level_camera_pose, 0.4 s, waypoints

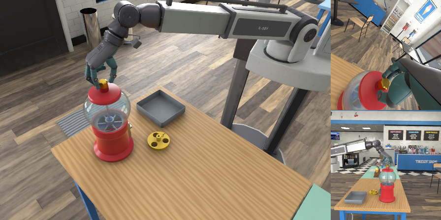R -190 487 649, 0 100 1, -83 1 -56, 35, tips 15 22 122, 24 73 123, 6 72 123, -9 31 78, -18 32 70. Base. Camera 835, 2 68 73, 100 -3 0
R452622412500600501417501444035t500500500i500500500m500500500r500500500l500500500 B500500500

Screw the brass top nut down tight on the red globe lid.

R452622412500600500478500402028t500504500i500493500m500496500r500500499l500500501
